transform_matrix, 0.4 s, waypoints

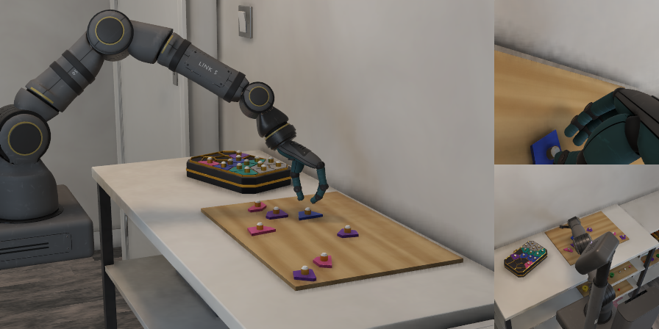R 588 -193 51, 0 -1 -100, 67 -75 0, 17, tips 13 24 105, 18 54 105, 3 55 105. Base. Camera -118 -1612 513, 36 90 -24, 93 -38 -1
matrix: 0.746 0.666 0.001 0.588 0.666 -0.746 -0.005 -0.193 -0.003 0.005 -1.000 0.051; gripper: 0.017; thumb: 0.013 0.024 0.105; index: 0.018 0.054 0.105; middle: 0.003 0.055 0.105
base: 0.000 0.000 0.000

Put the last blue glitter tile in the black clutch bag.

matrix: 0.746 0.666 0.001 0.589 0.666 -0.746 -0.005 -0.192 -0.003 0.004 -1.000 0.026; index: 0.018 0.055 0.105; middle: 0.003 0.054 0.105
